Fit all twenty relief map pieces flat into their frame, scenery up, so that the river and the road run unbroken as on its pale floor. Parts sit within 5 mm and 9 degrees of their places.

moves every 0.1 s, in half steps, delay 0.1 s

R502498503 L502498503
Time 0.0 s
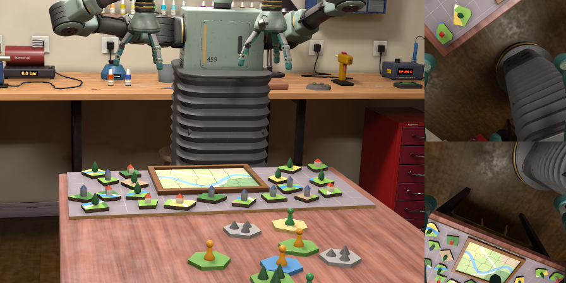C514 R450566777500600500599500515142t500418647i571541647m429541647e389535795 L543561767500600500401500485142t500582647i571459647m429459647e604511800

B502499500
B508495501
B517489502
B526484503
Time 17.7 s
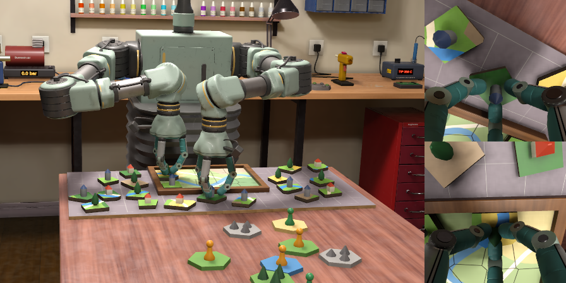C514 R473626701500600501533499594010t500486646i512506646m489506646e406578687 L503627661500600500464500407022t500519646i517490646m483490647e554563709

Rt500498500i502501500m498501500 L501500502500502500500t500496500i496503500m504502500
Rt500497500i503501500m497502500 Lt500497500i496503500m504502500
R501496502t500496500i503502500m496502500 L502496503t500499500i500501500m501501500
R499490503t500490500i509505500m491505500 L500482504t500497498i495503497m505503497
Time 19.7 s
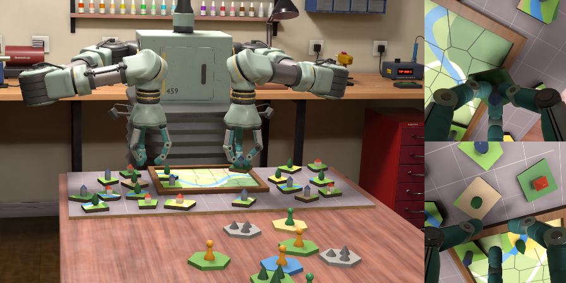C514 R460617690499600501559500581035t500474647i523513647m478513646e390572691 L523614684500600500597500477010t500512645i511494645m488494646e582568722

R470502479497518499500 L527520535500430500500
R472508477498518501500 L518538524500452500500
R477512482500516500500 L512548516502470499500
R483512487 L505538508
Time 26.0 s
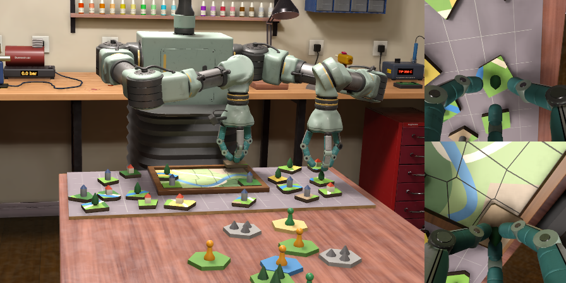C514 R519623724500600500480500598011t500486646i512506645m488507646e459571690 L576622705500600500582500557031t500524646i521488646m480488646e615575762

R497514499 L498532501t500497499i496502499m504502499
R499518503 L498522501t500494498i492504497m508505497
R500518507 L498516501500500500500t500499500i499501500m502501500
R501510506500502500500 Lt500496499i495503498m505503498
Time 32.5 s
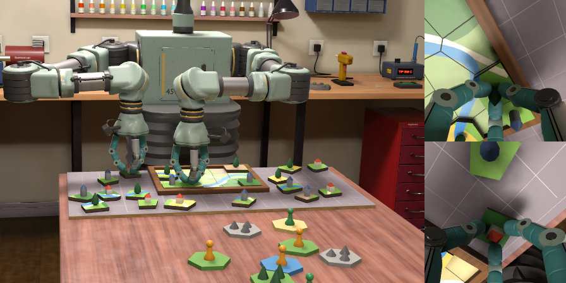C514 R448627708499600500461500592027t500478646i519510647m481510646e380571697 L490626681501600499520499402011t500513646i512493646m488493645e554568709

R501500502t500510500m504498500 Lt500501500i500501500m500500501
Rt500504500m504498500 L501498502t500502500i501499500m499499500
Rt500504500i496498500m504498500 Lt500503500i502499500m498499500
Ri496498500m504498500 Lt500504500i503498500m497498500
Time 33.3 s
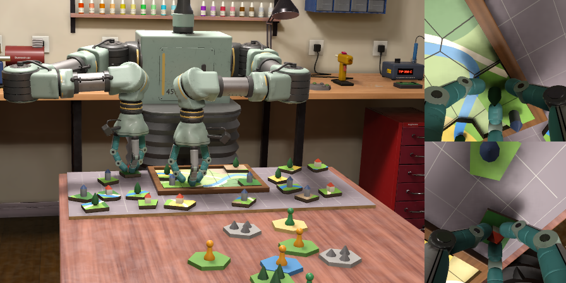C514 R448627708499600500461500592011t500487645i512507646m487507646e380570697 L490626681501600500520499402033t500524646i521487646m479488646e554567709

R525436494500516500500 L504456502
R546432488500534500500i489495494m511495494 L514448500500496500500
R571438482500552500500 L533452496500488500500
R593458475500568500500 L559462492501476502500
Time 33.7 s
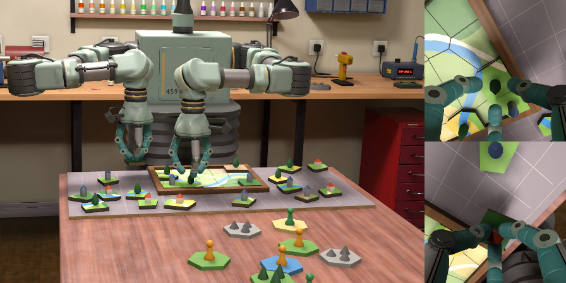C514 R454617706500600500476500597011t500487645i512506645m487507645e387565693 L492619680501600499522499402035t500525646i522487647m478487647e555562709

R609476470500578500500 L585478489501466502500
R616490468500584500500 L606490486500456500500e578510527
R618496467500586500500 L622496483500450500500
R618496467497588499500 L629498481500446500500
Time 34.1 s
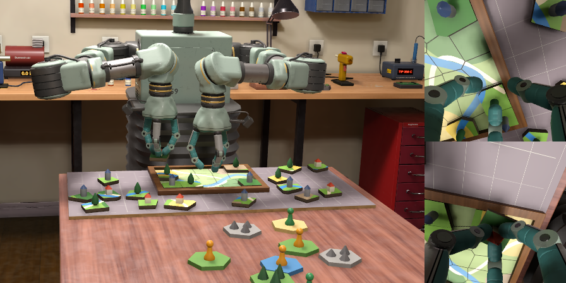C514 R473614700499600501523499597011t500487645i512506645m487507645e406567686 L507616678501600500543500410035t500525646i522487647m478487647e567562714

R618498467497588499500 L634498480500446500500
R618498467497588499500 L635498482500446500500
R620498465500588500500 L634498480500446500500
R618498467500588500500 L634498480500444500500
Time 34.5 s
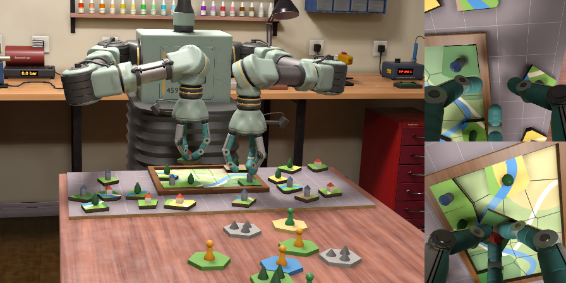C514 R495614693499600501572500569011t500487645i512506645m487507645e425569684 L533616673500600500572500431035t500525646i522487647m478487647e582563721

R615498466499588498500 L634498480499444498500
R606502469499580498500e602506512 L629498481499446498500
R587512474499568498500e584510514 L619500483499450498500
R564528481499550498500e561508511 L599506485500458500500
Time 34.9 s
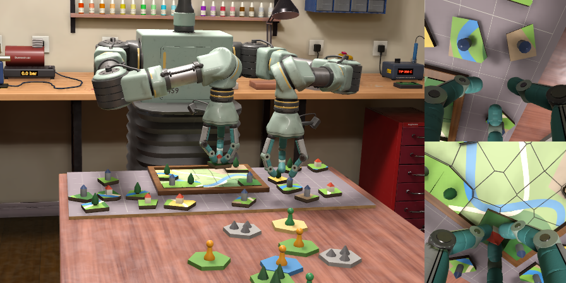C514 R511615688499600501594500535011t500487645i512506645m487507645e443571685 L552617670500600500588500453035t500525646i522487647m478487647e591564728

R540546489499532498500e537524510 L575514488500468500500
R520546495499518498500e516526507 L548518494500480500500
R506532499 L524512497
L507504500499496498500
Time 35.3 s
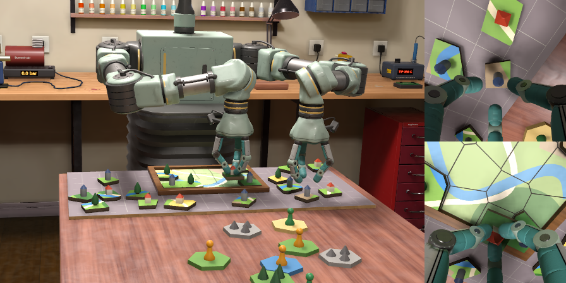C514 R517622686500600501598500520011t500487645i512506645m487507645e447574687 L562619668500600501594501467035t500525646i522487647m478487647e594566731

hold
L498498504
hold
hold
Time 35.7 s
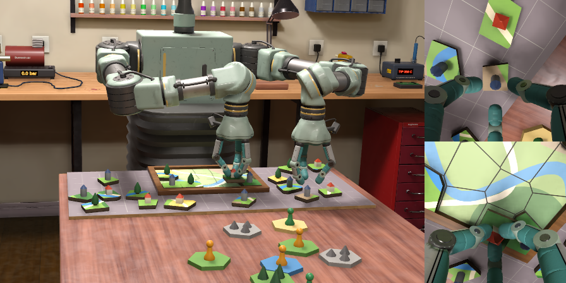C514 R517623686500600501598500520011t500487645i512506645m487507645e447574687 L563620669500600500594500467035t500525646i522487647m478487647e595566731

hold
L496496500
R496496500 L494496501
hold
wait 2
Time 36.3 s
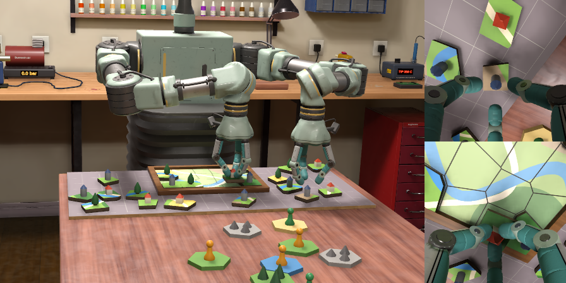C514 R516622686500600501598500520011t500487645i512506645m487507645e447574687 L562620668500600500594500467035t500525646i522487647m478487647e594566731

hold
R495498503499502503500 L497512499t500496501i496503500m504502500
R493502504 L497526499
R493510504499502503500 L497536499t500499500i498501499m502501499
R497518502 L498532501t500495498i493504497m507504497
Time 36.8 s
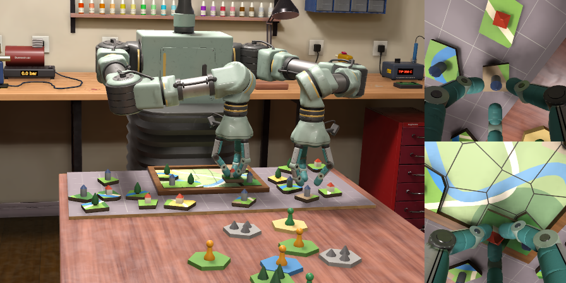C514 R516623686499600500598501519011t500487645i512506645m487507645e447574687 L562622668500600500594500467028t500522647i519489647m481489647e594568731

R500520500 L498524501t500499500i499500500m501501500
R502518499 L498514501
hold
R500504500 L498502501
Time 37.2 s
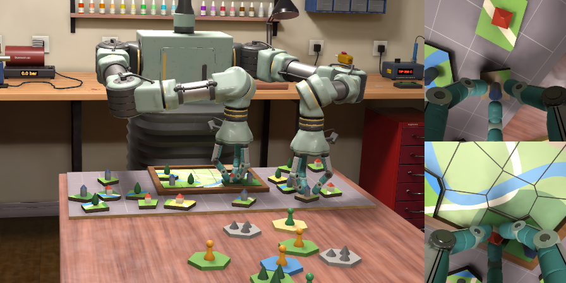C514 R516626686498600500598502519011t500487645i512506645m487507645e447576687 L562627668500600500594500467024t500521647i517490646m483490646e594570731

R498500501
hold
hold
Rt500504498i494498497m506498497 Lt500494500i496503500m504502500
R498498501t500499500i499500500m501500500 L498500504
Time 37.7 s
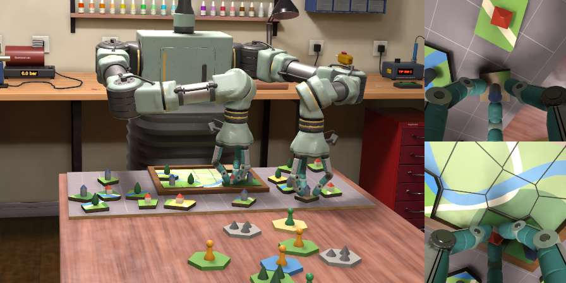C514 R516627686498600500598501519011t500487645i512506645m487507645e447576687 L562627668500600500594500467024t500520647i517490647m483490647e594570731

Rt500498500i501501500m499501500 Lt500494500i496503500m504502500
Rt500497500i502501500m498501500 Lt500495500i496503500m504503500
Rt500497500i503502500m497502500 L498496501i496502500m504503500
R498496504t500492500i507505500m492505500 L498494501t500496498i495502498m505503498
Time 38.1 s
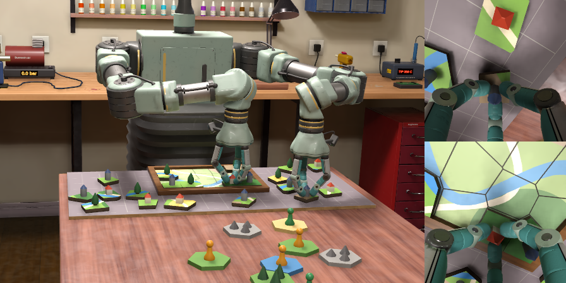C514 R516627686498600500598501519017t500484645i515507646m485508645e448576687 L562628668500600500594500467012t500513647i513493647m487493647e594571731

R498490504t500491501i508505501m493505501 L497482502t500493495i491505494m509505494
R498480504i507505501 L496466505500504500500t500490494i488507492m512507492
R497464502t500496501i503502501 L485446514500514500500
R493452500500496500500 L474432526500526500500i488507493m512506493
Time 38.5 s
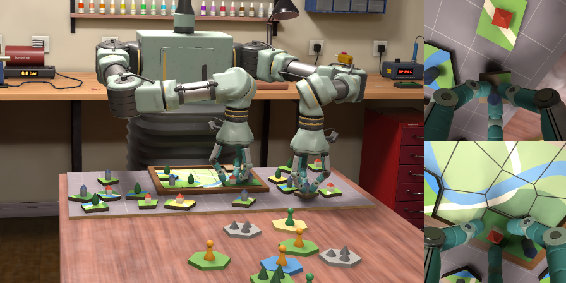C514 R516625686498600501598502519034t500475646i522513646m479512646e448575687 L562624669500600500594500465010t500512646i512494646m488494646e594568731

R479452492500488500500 L452434544500546500500
R460458485500476500500 L435446562500566500500
R436472476502460499500m499500500 L418468580500586500500
R416486467502446499500 L405484590500598500500
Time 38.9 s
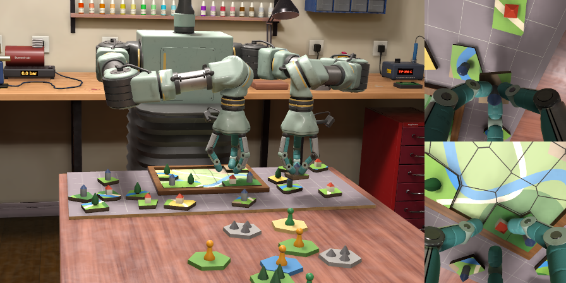C514 R510617683498600501594501534035t500474647i522513647m478513646e443569685 L551614679500600500572500431009t500512646i512494646m489493646e596562732

R403494461501436497500 L399494596501604502500
R396498458499432498500 L399496598501606502500
R395498459500430500500 L399496598501606502500
R395498459500430500500 L399498598500606500500
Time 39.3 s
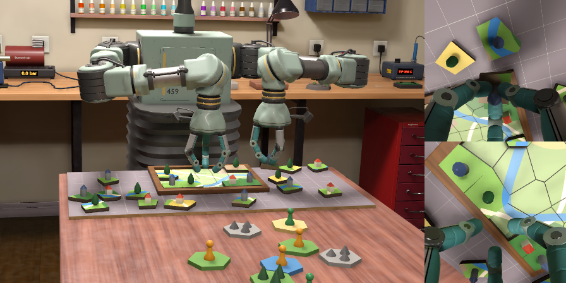C514 R493617676499600500574501568035t500474647i522513647m478513646e426566684 L534614695500600500519500402009t500512646i512494646m489493646e595560732

R395496459500430500500 L399498598500606500500
R396498458500432500500 L400498597500606500500
R396496458500432500500 L401496595502602499500e443494453
R397498460500432500500 L408498590502596499500
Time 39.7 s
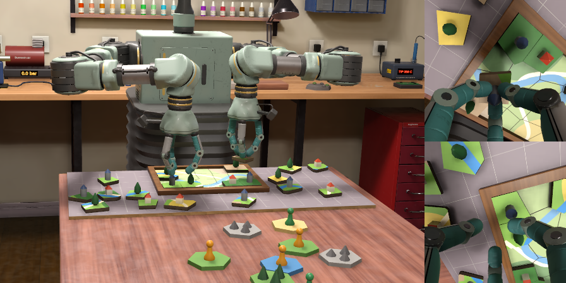C514 R475617669499600500542500591035t500474647i522513647m478513646e409562685 L517614711500600500459500409009t500512646i512494646m489493646e587557725

R399498462500432500500 L421508577501582502500
R404502463500436500500 L438520562501568502500
R423508470500446500500 L458538545501546502500
R444514478500460500500 L475548528500528500500
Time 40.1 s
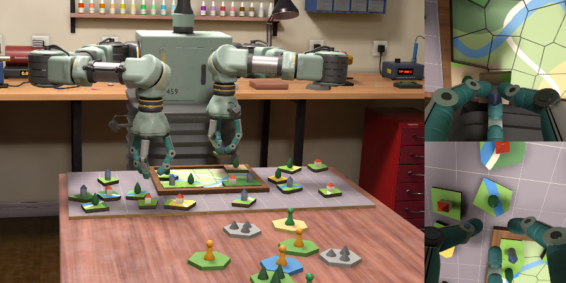C514 R460618663500600500508500600035t500474647i522513647m478513646e396559689 L507618721500600500428500430009t500512646i512494646m489493646e577559719

R469512488500476500500 L488538515500514500500i487506493m512507493
hold
L499506503
hold
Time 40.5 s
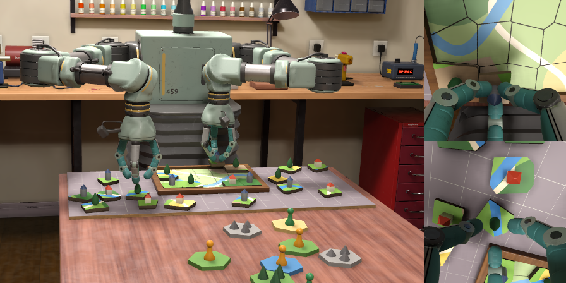C514 R457620662500600500500500600035t500474647i522513647m478513646e393559690 L506622722500600500425500433009t500512646i512494646m489494646e576562717

L501498502
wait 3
R504496502 L504498502
hold
hold
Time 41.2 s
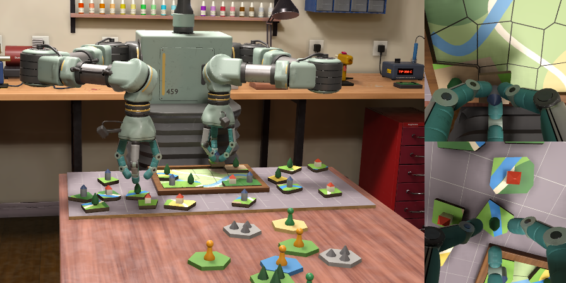C514 R458620662500600500501500600035t500474647i522513647m478513646e393559690 L506622722500600500426500433009t500512646i512494646m489494646e576562718

hold
L501498502
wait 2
R500514504t500505500i496498500m504498500 L500498500500494500500
R500528504500502500500 L501502497500490500500
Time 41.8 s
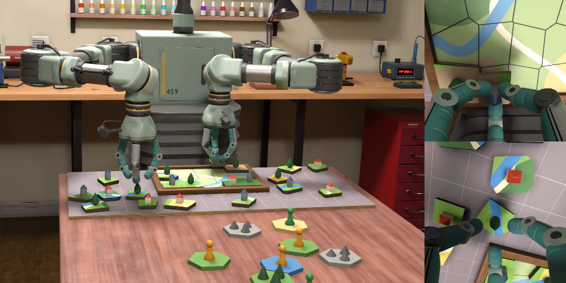C514 R458621662500600500501500600031t500477647i521512647m479512646e393559690 L507622722500600500427500432009t500512646i512494646m489494646e576562718

R499536503t500501500i499499500m501499500 L498508497498490501500
R501532502t500504499i495497498m505498499 L499516498
R501524502t500501500i499499500m501499500 L500520504
R501516502i499500500 L503520508
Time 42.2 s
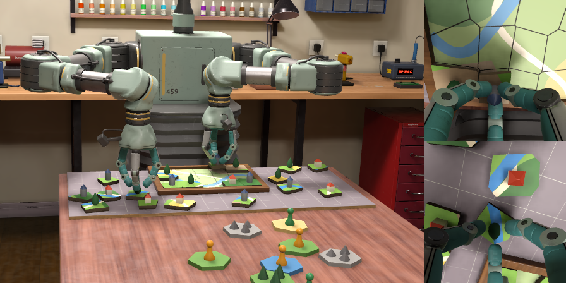C514 R458626662500600500501500600024t500480646i518510646m482510646e393563690 L506625722500600499429499430009t500512646i512494646m489494646e576564718

hold
L502504503500500500500
L501500502
hold
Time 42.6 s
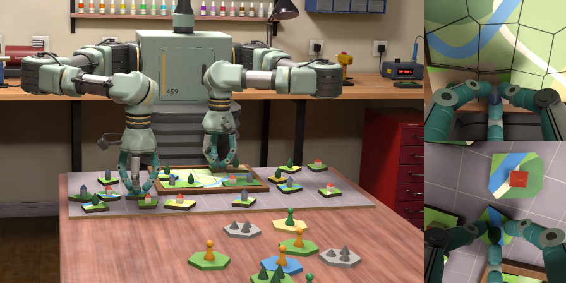C514 R458627662500600500501500600025t500480647i518510646m482510646e393564690 L507627722500600500429499430009t500512646i512494646m489494646e576565718

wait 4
L499500503
hold
hold
R499498503t500505500i496498500m507497500 L501498502t500496498i493503497m506503497
R499500503m508496500 Lt500501500i499500500m500500501
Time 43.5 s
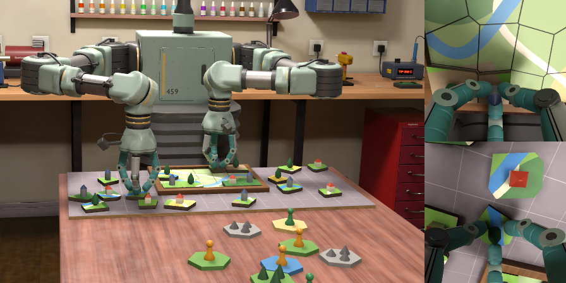C514 R458627662500600500501500600023t500480647i517510646m483510646e393564690 L507627722500600500429500430010t500512646i512494646m488494646e576565718

Rt500505500i496498500m504498500 L501496502t500502500i501499500m499499500
Rt500505500i496497500m504498500 Lt500502500i502499500m498499500
Rt500501500i496497500m500500501 Lt500503500i503498500m497498500
R501496502t500502499i499499499m502498499 Lt500508500i507496500m493496500
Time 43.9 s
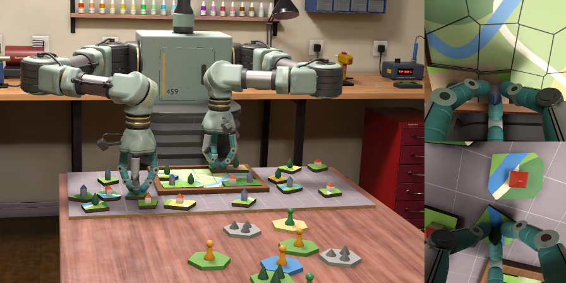C514 R458627662500600500501500600013t500485647i513508647m488508647e393564690 L507626722500600500429500430015t500515646i514493646m486492646e576565718

R502484503t500505497i495497497m507496496 L499492503t500510500i508495500m492495500
R503468505500496500500t500508496i492495495m510494494 L499482503
R509446511500486500500 L501468502t500504501
R516432518500472500500 L506456499500498500500t500502501
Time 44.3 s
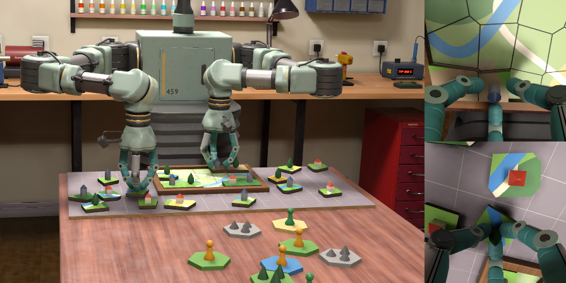C514 R458624663500600500499500600011t500486646i513507646m489507646e393562690 L507624722500600500429500430033t500525646i522488646m479488646e576564718

R529434531500452500500i492496496 L518454491500494500500
R539448544500432500500 L534460479500488500500
R548468555500414500500 L556474461500480500500
R555484562500402500500 L575486446500474500500
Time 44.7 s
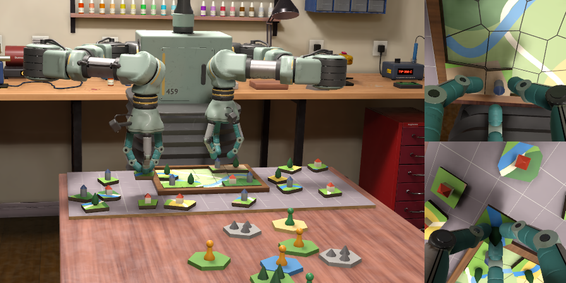C514 R465614670500600500459500591011t500486646i512507646m489507646e396555689 L513618718500600500435500424035t500526647i522488646m478487646e581559721

R560492566500396500500 L589494435500468500500
R559496569500394500500e546492488 L598496430500466500500
R558496567499392498500t500508497i490495495m509493495 L599498429500464500500
R558498567500392500500t500509496i489495494m510492494 L599498429500464500500
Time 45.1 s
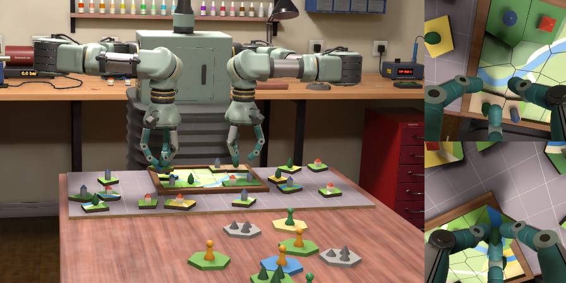C514 R475614681500600500414500550011t500486646i512507646m489507646e404552687 L529617706499600500451500413035t500526647i522488646m478487646e593558730

R557498566500396500500t500510495i488494493m512492493 L599498429499464498500
R555500562502400499500 L599498429499466498500
R545508554502414499500 L596500431499468498500
R536520543502432499500 L587502436499470498500
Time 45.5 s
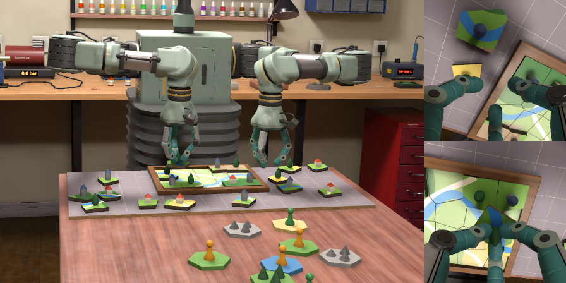C514 R484615690500600500400500497010t500487646i512507646m489507646e413550686 L545618693500600501469500405035t500526647i522488646m478487646e600558736

R523536530500454500500t500508496i490495495m510493494 L570508449499474498500
R514548519500472500500t500506497i492496496m508494495 L551512464499480498500
R505540511499486498500 L528510480
R500522504
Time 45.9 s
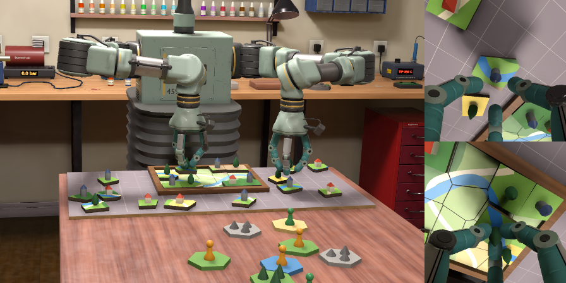C514 R487622693500600500402500480011t500486646i512507646m489506646e418553685 L554620687500600500479500402035t500526647i522488646m478487646e601559738

hold
L498498501
hold
hold
hold
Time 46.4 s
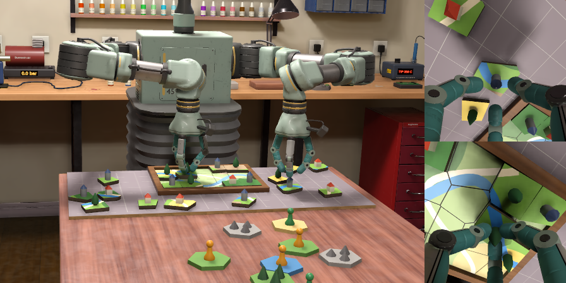C514 R487622693501600500402501480011t500486646i512507646m489506646e417554685 L554620687500600500479500402035t500526647i522488646m478487646e601559738

hold
R496498500 L494496501
hold
hold
hold
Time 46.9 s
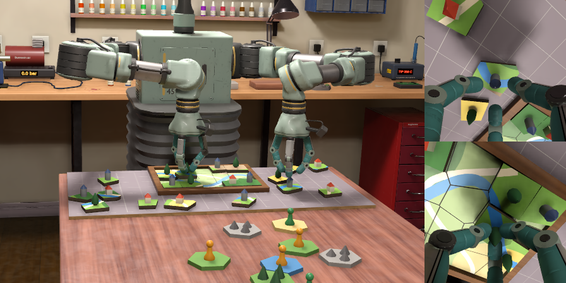C514 R486623693501600500402501480011t500486646i512507646m489506646e417554685 L553620687500600500479500402035t500526647i522488646m478487646e601559738

hold
R500498504501500502500 L501512502t500495500i497501501m503502501
R503500505 L501526502
R503508505 L503536501t500498500i499500500m501501500
R502514503501500502500 L501532502t500496499i495503498m505503498
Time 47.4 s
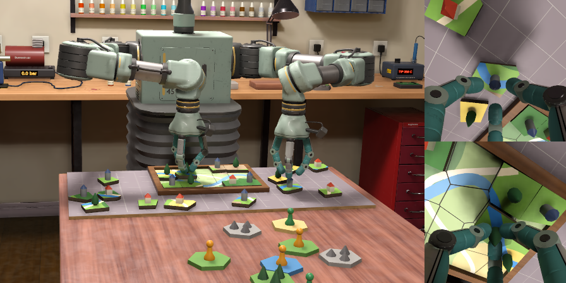C514 R487623694500600500402500480011t500486646i512507646m489506646e418554685 L553623687500600500479500402029t500522647i520488647m480489647e601561738

R498518501 L501524502498500501500t500499500i498501500m502501500
R494516499500502500500 L498514501m501500500
R494510499 L498506501
R496504500 L498500501500500500500t500501500
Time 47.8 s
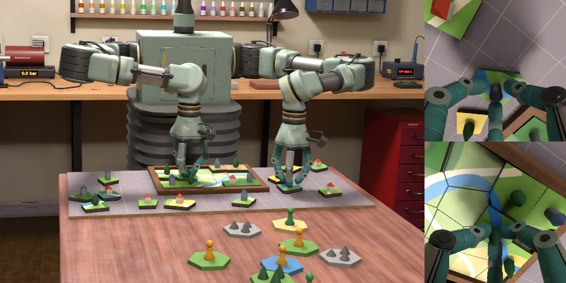C514 R486626693499600501402500481011t500486646i512507646m489506646e418556684 L554627687500600500479500402025t500520647i518489647m482490646e602563738

hold
hold
hold
Rt500503499i496498499m505497498 L497498502t500495500i495503500m504502500
Rt500499500i499500500m501500500 L497500502
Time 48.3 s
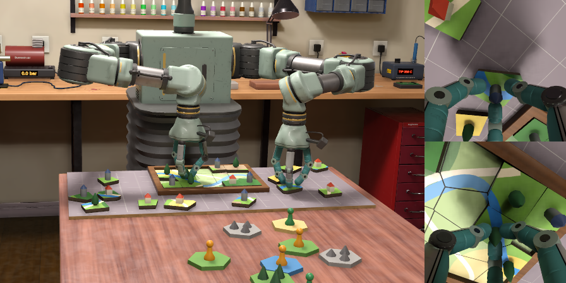C514 R486626693500600501402500481011t500486646i512507646m489506646e418556684 L554627687500600500479500402024t500520647i517490647m483490646e601563738

R498496501t500498500i501501500m499501500 Lt500495500i495503500m504502500
Rt500497500i502501500m497501500 Lt500495500i495503500m504503500
R498498501t500497500i503502500m497502500 Lt500495500m504503500
Rt500493500i507504500m492504500 L499494503t500499500i498501499m501501500
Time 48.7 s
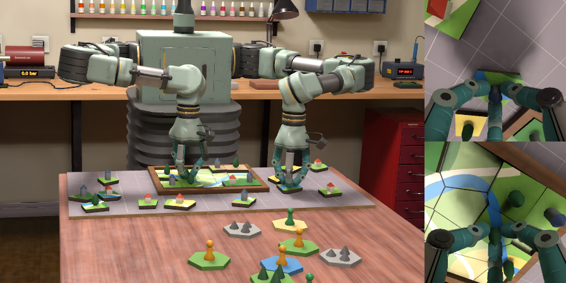C514 R486626693499600501402500481017t500483646i514509646m486508646e418556684 L554628687500600500479500402013t500514647i512493647m487492647e601563738

R498492501t500492500i508504500m492505500 L499482503t500497497i494503496m504503497
R498482501t500493500m493504500 L496468505t500493496i490506494m509505495
R498466501500498500500 L487446510t500491495i489507493m511506493
R496456498500496500500 L475434520500502500500t500491496i489507494m511506494
